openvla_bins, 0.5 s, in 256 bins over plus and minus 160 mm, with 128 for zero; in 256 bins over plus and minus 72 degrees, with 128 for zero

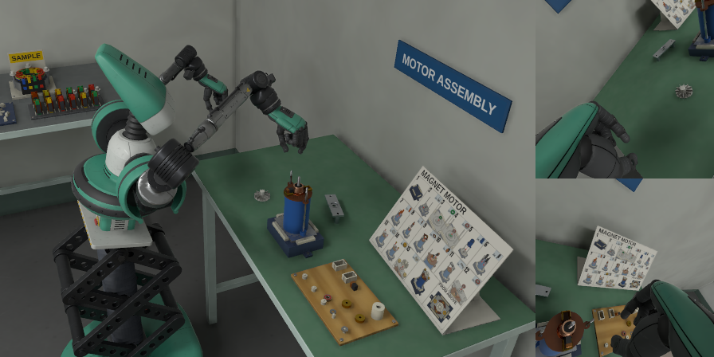R 72 -84 1614, 3 85 53, 96 12 -24, 14, tips 15 26 124, 15 67 125, 7 44 74, -10 40 66, -21 39 59. L -184 -242 2050, -4 84 54, -100 -4 -2, 8, tips 15 -31 124, 15 -63 126, 7 -44 74, -10 -40 66, -22 -39 59. Base. Camera 1161, 3 -84 -54

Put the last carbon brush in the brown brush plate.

128 128 128 128 128 128 36 128 128 128 128 128 128 128 128 128 128 128 128 128 128 128 128 128 128 128 128 128 19 128 128 128 128 128 128 128 128 128 128 128 128 128 128 128 128 128 128
